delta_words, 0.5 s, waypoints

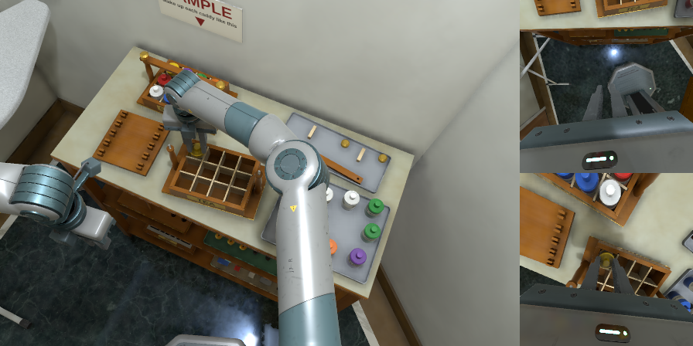R -140 1009 556, 0 100 0, 100 0 -7, 27. L -302 840 238, 0 100 0, 96 0 -29, 17. Base. Camera 1087, 3 90 43, 100 -3 0

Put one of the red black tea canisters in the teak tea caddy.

R right 55 up 40 near 63 tipaway 0 open 3 L tipaway 0 B500500500
